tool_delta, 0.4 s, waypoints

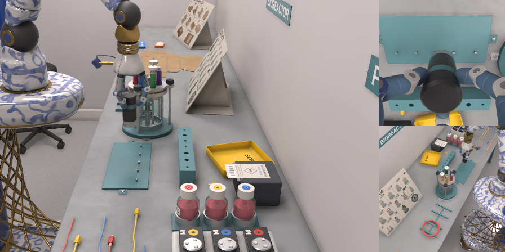R -163 462 1192, -1 100 1, 46 0 89, 35, tips 0 -26 146, 21 13 146, -22 14 146. Base. Camera 668, 1 41 91, 100 -3 0

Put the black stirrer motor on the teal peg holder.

R472426560501499500485t500523489i473484483m528484483
